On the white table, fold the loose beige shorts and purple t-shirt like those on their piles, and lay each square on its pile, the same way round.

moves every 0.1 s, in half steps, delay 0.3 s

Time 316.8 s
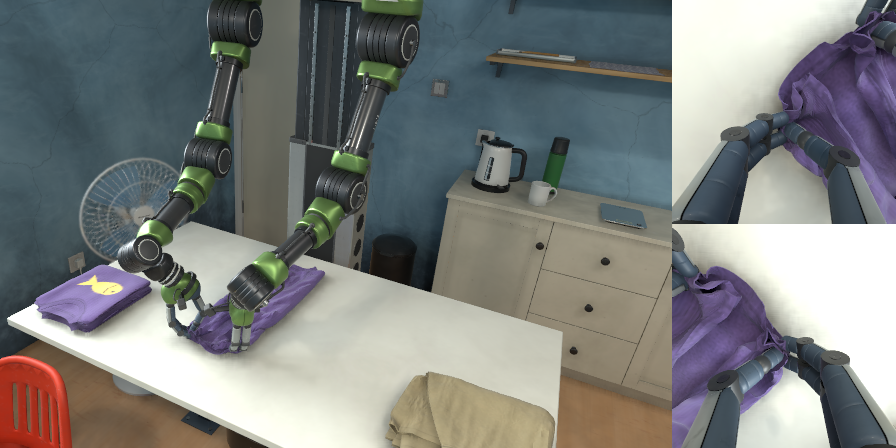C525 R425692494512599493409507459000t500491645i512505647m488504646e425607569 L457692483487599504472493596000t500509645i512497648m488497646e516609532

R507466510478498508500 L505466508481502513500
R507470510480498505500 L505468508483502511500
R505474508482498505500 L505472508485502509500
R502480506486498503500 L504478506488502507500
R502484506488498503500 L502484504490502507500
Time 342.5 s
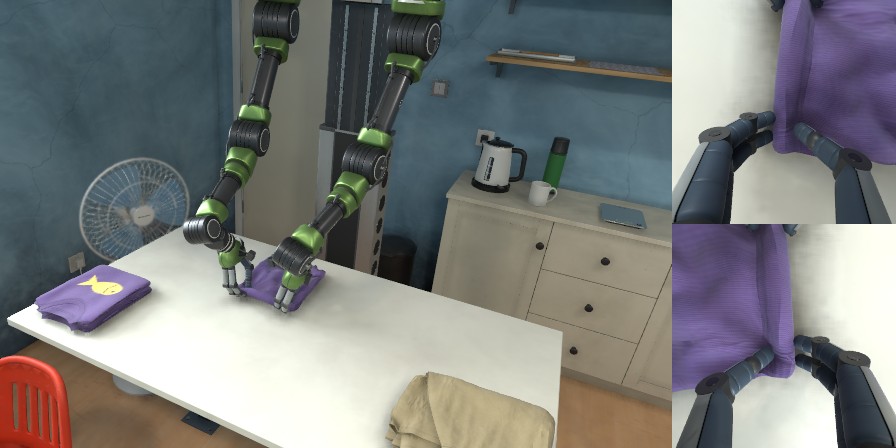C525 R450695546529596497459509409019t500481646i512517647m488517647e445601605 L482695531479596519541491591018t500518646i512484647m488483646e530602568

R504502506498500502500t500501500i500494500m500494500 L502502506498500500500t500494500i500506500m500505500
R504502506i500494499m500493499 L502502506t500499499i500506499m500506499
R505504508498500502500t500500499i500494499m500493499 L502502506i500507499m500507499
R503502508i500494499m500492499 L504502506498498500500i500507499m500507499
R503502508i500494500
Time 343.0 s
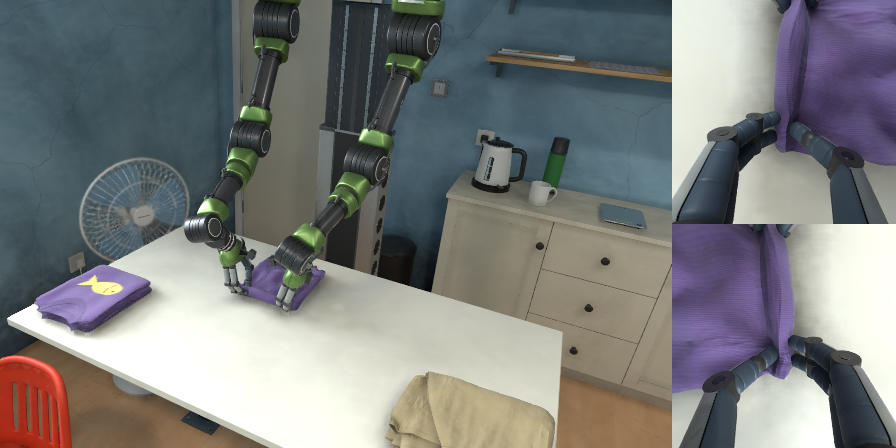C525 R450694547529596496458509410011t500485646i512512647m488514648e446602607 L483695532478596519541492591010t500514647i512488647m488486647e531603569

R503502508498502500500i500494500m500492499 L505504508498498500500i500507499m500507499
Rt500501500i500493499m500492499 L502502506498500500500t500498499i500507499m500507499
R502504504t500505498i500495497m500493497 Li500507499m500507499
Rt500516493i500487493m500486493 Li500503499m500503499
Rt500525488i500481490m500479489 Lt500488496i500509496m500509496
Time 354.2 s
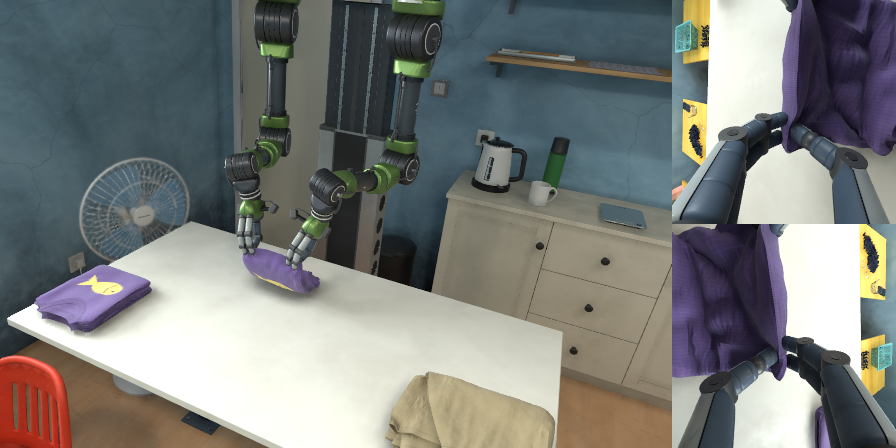C525 R453666553504582443465447423002t500486644i512505647m488506647e458616657 L486666538454582465535553578002t500514644i512496647m488494647e560616611

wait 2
R500494504498500500500 L502496504498502500500
R500490506496498500500 L502492504496502502500
R503484508494498502500 L502484506494502502500
R503480508492498503500 L503478508492500505500
R505472510490500505500i500479488 L505470510490500505500
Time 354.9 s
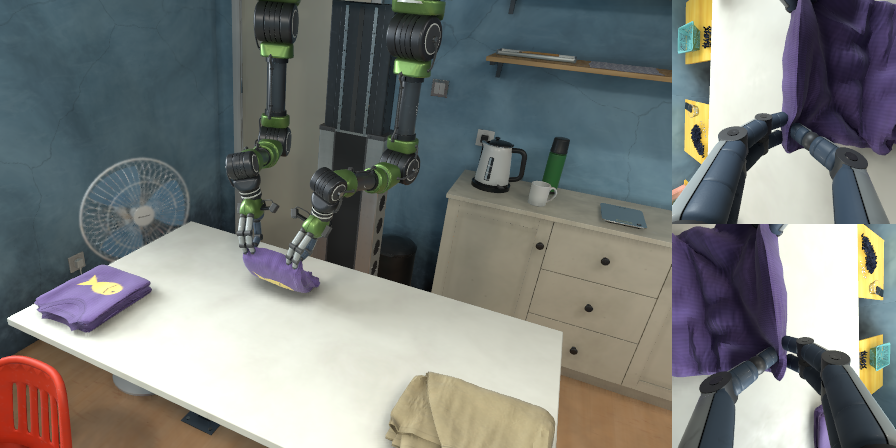C525 R453666553503581442465447423002t500486644i512505647m488506647e458616657 L486666539454581465535554577002t500514644i512496647m488494647e561616611

R505466510486500505500 L505466510488500505500
R505460510484500505500 L505458510486502507500
R505454510484498505500 L505454510484502507500
R503450508482498505500 L505452508485502509500
R503448508482498505500 L502450506483502509500
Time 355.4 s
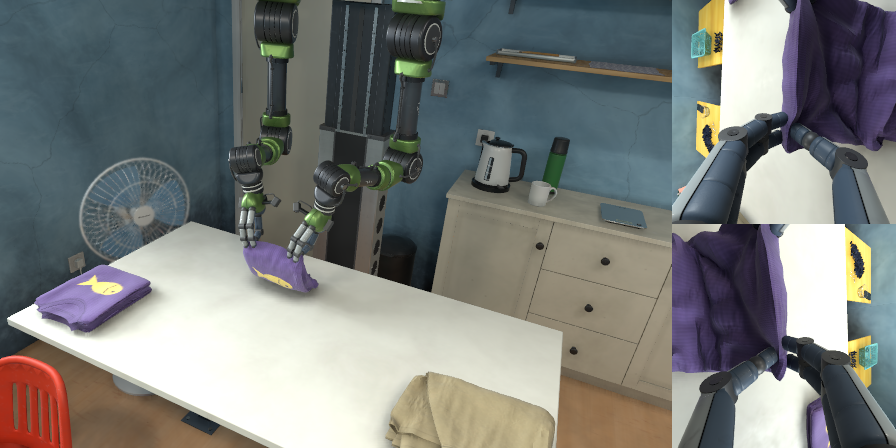C525 R454661554502578437467441426002t500486644i512505647m488506647e459616661 L486661540451578460534559574002t500514644i512496647m488494647e563616614

R502448506482500505500 L502448504483502509500
R502448504482500507500 L500446504483500509500
R500446500482500507500 L500446500484500507500
R498446496482500507500 L500446498484500507500
R496446494484500507500 L497446492484500507500
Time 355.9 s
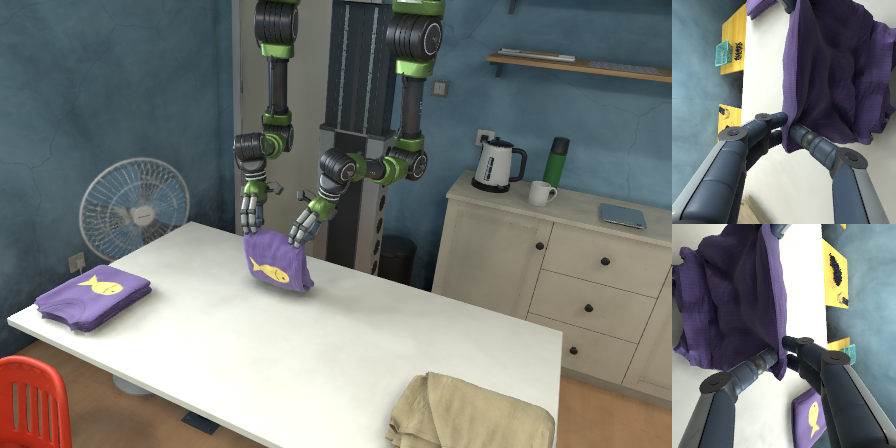C525 R454650555499569428470431434002t500486644i512505647m488506647e460615668 L487650540446569452530569565002t500514644i512496647m488494647e568615619

R495446490484500507500 L495446490484500507500
R495446488484500507500 L495448488484500507500
R493448484484500507500 L493448486484500507500
R493452484486500505500 L493452484486500507500
R493454480488500505500 L491454483488500505500
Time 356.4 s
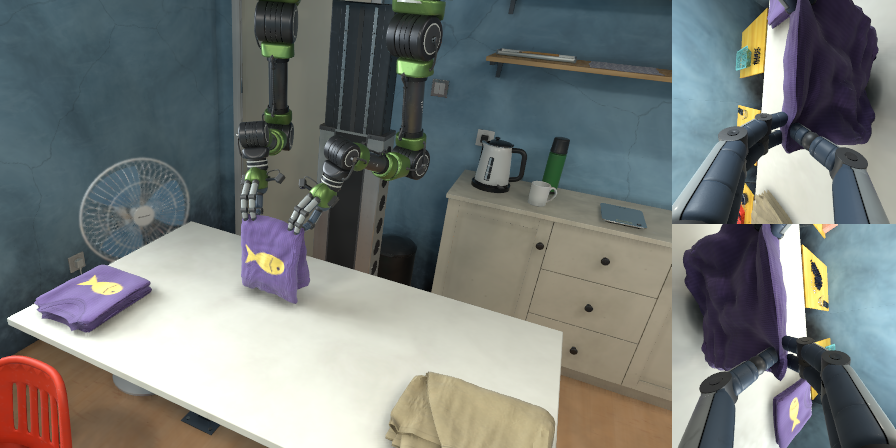C525 R454639554496561421474423442002t500486644i512505647m488506647e460615670 L486639539443561445527577558002t500514644i512496647m488494647e569615620

R490456479490500505500 L490456479490500505500
R488458475 L488458475
R486458471494500502500 L488460469494500502500
R484462467494500502500 L486462467494500502500
R484466467494500502500 L485466465494500502500
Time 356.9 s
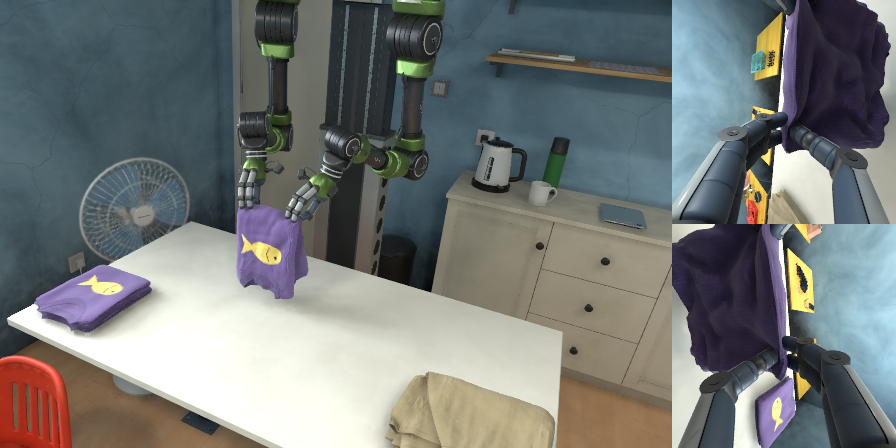C525 R452630549494555416477418448002t500486643i512505647m488506647e459615667 L484630534441554441524582552002t500514644i512496647m488494647e567615618

R486470467494500502500 L486470467494500502500
R488474471 L488476471
R488480477496500502500 L488480477496500502500
R491484481 L491484481
R493490486 L493488486
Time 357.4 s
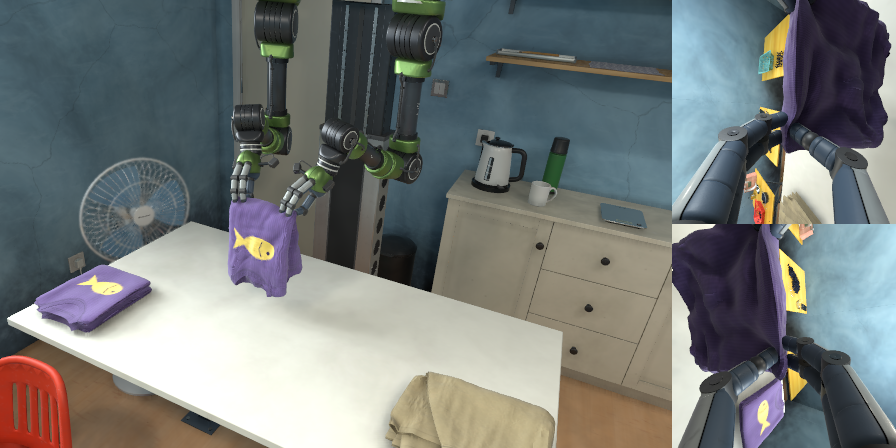C525 R448623542494552415478416451002t500487643i512505647m488506647e459616659 L481623527440552439523584549002t500514644i512496647m488494647e561616612

R497492492 L497492492498500500500
R498496498498500500500 L500496498
hold
R500498502
hold
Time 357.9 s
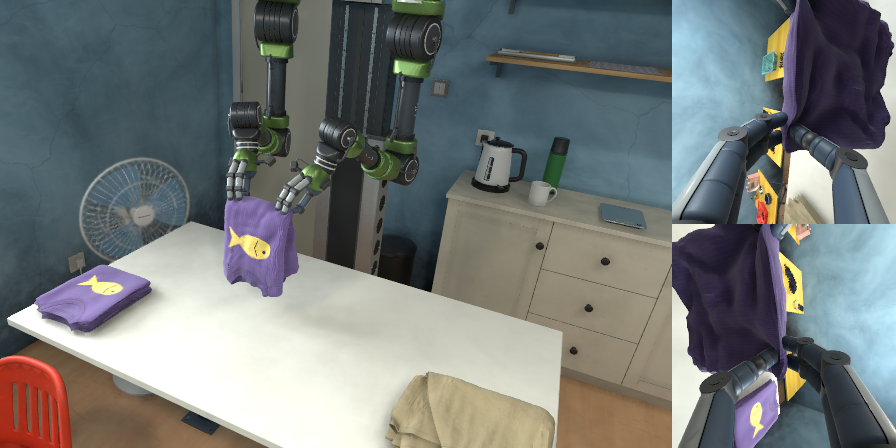C525 R447621539493551414478415452002t500487643i512505647m488506647e458616655 L479621524439551439522585548002t500514644i512496647m488494647e559616609

hold
hold
hold
L502498504
hold
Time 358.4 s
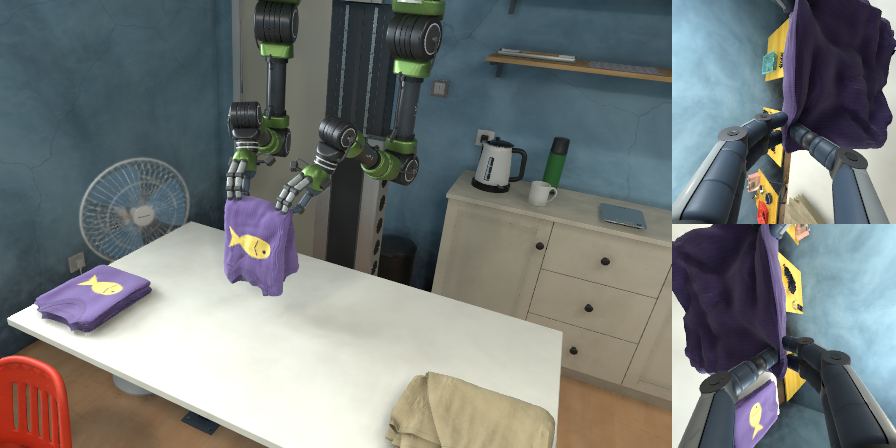C525 R447621539493550414478415452002t500487643i512505647m488506647e458616655 L479621524440551438522585548002t500514644i512496647m488494647e559616609

hold
hold
hold
hold
hold
